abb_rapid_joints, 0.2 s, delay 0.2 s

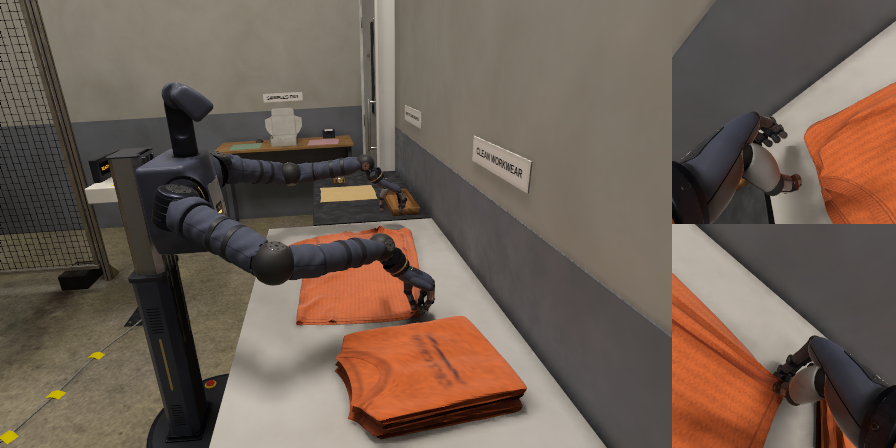R joints 72 40 -85 75 -128 52 -134, 690 -245 853, 1 0 -100, 100 1 1, 1, tips 15 34 125, 22 50 126, 5 51 126, -12 47 122, -28 49 109. L joints 67 40 -52 54 58 -61 8, 731 390 922, 0 0 -100, -100 0 0, 60, tips 15 -9 124, 21 -84 125, 4 -85 125, -12 -84 121, -27 -87 109. Torso joints 679. Base. Camera 434 -1249 1499, 3 93 -36, 100 -6 -5
T_ROB_R: MoveAbsJ [72.4,40.0,-84.6,75.3,-128.1,51.9,-133.6], vmax, fine, tool0;
T_ROB_R: g_MoveTo 1.3;
T_ROB_R: Set_thumb [15.0,34.3,125.1];
T_ROB_R: Set_index [22.2,50.0,125.6];
T_ROB_R: Set_middle [5.2,51.3,126.3];
T_ROB_R: Set_ring [-12.3,47.3,122.0];
T_ROB_R: Set_little [-28.0,49.1,109.3];
T_ROB_L: MoveAbsJ [67.0,39.7,-51.8,54.3,57.7,-60.6,7.5], vmax, fine, tool0;
T_ROB_L: g_MoveTo 60.3;
T_ROB_L: Set_thumb [14.9,-9.1,124.4];
T_ROB_L: Set_index [20.9,-84.2,125.5];
T_ROB_L: Set_middle [4.3,-84.5,125.0];
T_ROB_L: Set_ring [-12.5,-84.4,121.4];
T_ROB_L: Set_little [-27.3,-87.0,109.1];
Set_torso [679.5];
Set_base [0.0,0.0,0.0];

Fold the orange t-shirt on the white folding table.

T_ROB_R: MoveAbsJ [71.8,42.7,-84.8,80.5,-129.7,53.1,-130.8], vmax, fine, tool0;
T_ROB_R: g_MoveTo 0.0;
T_ROB_R: Set_thumb [18.5,67.6,110.1];
T_ROB_R: Set_index [18.6,32.7,117.5];
T_ROB_R: Set_middle [5.0,40.4,120.6];
T_ROB_R: Set_ring [-12.3,47.6,121.8];
T_ROB_R: Set_little [-27.9,49.7,109.2];
T_ROB_L: MoveAbsJ [66.9,39.9,-51.8,54.6,57.6,-60.7,7.7], vmax, fine, tool0;
T_ROB_L: g_MoveTo 60.2;
T_ROB_L: Set_thumb [14.7,-8.6,124.0];
T_ROB_L: Set_middle [3.8,-85.4,125.0];
T_ROB_L: Set_ring [-12.5,-84.4,121.2];
T_ROB_L: Set_little [-27.2,-87.2,109.0];
Set_base [17.7,0.0,0.0];
